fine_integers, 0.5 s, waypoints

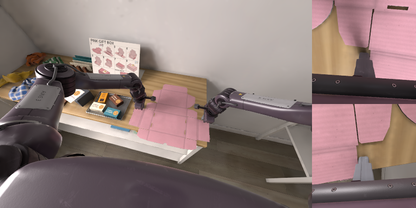R 541 -223 873, 18 0 -98, 98 -1 18, 0. L 548 202 873, 18 0 -98, -98 2 -18, 0. Base. Head 12 55. Camera 129 15 1552, 56 12 -82, 21 -98 0
54087,-22259,87347,21436,21126,1907,0,54753,20173,87349,-21094,21430,-1945,0,0,0,0,2095,9588

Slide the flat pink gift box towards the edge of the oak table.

48746,-24167,87387,21528,21024,1870,50,50021,18315,87327,-21008,21605,-1903,30,-1,5,-4,2098,9589
